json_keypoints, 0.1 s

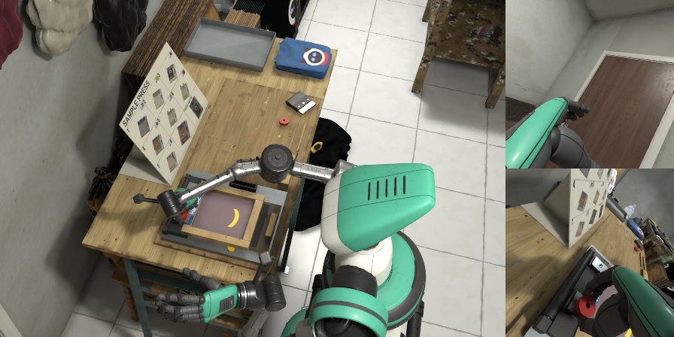R 607 -89 84, -5 1 -100, 7 -100 -2, 28, tips 14 25 124, 24 67 125, 6 67 125, -10 43 56, -22 42 51. L 451 326 457, 99 -12 -9, -15 -89 -44, 96, tips 15 12 123, 21 -106 124, 4 -106 125, -13 -107 122, -28 -104 102. Base. Camera 166 878 1640, 14 -61 -78, -96 -26 4
{"right": {"points": [613.4, -90.8, 204.3, 605.7, -65.7, 84.8, 609.1, -113.2, 84.1], "thumb": [13.7, 24.5, 124.2], "index": [24.1, 67.0, 125.2], "middle": [6.0, 67.2, 125.4], "ring": [-10.0, 42.7, 56.0], "little": [-21.9, 41.7, 50.9]}, "left": {"points": [332.3, 340.4, 467.4, 442.2, 274.2, 431.3, 459.6, 377.1, 481.8], "thumb": [15.0, 12.0, 123.1], "index": [21.1, -105.6, 124.2], "middle": [4.0, -106.2, 125.3], "ring": [-12.6, -106.9, 121.5], "little": [-28.1, -104.4, 102.2]}, "base": [0.0, 0.0, 0.000]}

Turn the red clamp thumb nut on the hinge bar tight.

{"right": {"points": [613.3, -88.9, 209.9, 606.1, -63.2, 90.4, 608.7, -111.6, 89.6], "thumb": [14.7, 23.7, 124.3], "index": [24.1, 67.4, 125.2], "middle": [6.2, 66.7, 124.2], "ring": [-10.4, 41.5, 55.9], "little": [-21.5, 41.7, 50.8]}, "left": {"points": [331.7, 340.5, 467.5, 441.5, 274.1, 431.5, 459.0, 377.1, 482.0]}, "base": [0.1, 0.0, 0.000]}
